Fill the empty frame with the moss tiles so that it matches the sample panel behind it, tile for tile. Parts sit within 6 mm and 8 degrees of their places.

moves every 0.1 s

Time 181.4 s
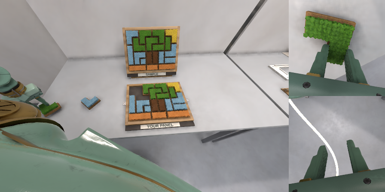C555 R622590216501600500568500573036e606545145 L365616315500600500431500428029e371512261 E526554

L509473501500502499500
L519479504500503499500
L533488507500505500500
L547495509500508500500
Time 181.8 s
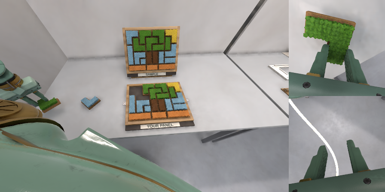C555 R622591216501600500568500573036e606545146 L374607316500600500428500431029e373507260 E526554

L557499511500510500500
L563501512500511499500e500505523
L563501513500511499500e498512526
L564500513500510499500
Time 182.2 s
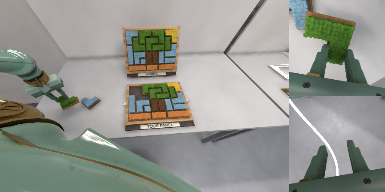C555 R622591216501600500568500573036e606545145 L399607321500600499418500443029e373508269 E526554

L565499513500510499500
L564500512500511500500
L563500512500511500500
L563500513500511499500
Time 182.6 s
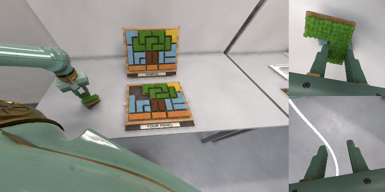C555 R622591216501600500568500573036e606545145 L426607326500600499410499456029e374521286 E526554

L564500513500511499500
L564500513500510499500e525582546
L564500513501510500500
L565500513501511500500
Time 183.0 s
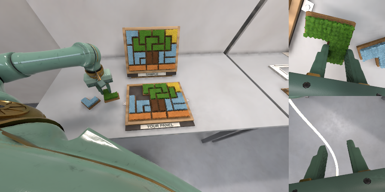C555 R622590216501600500568500573036e606545145 L450607330501600499405500469029e385553305 E526554

L565501512500511500500
L565502513500511500500
L560503512501511500500
L554504510501510499500
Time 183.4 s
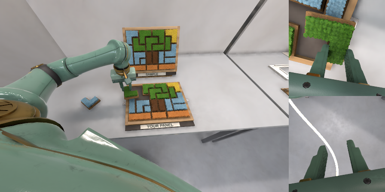C555 R622591216501600500568500573036e606545145 L480607336500600499401499487029e411567321 E526554

L541504507501507499500
L527504505500505500500
L514503502
L504502500500501499500
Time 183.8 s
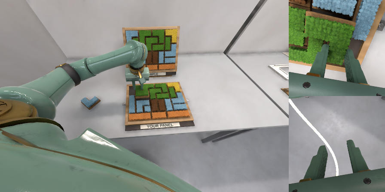C555 R622591216501600500568500573036e606545145 L493609338499600499400499494029e424570325 E526554

L500500500
hold
hold
L499504500
